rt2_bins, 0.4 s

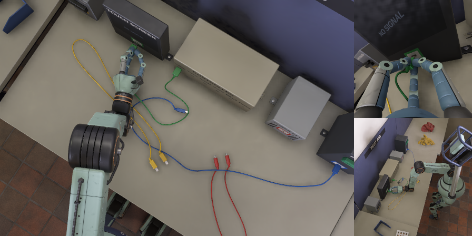R 610 297 53, 93 37 -9, 9 -43 -90, 5, tips 0 -13 147, 6 3 145, -9 8 147. Base. Camera 391 -10 1184, 10 6 -99, 54 -84 0

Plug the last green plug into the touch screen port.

0 132 127 128 126 124 130 255 128 128 128 128 128 128 128 128 128 128 128 128
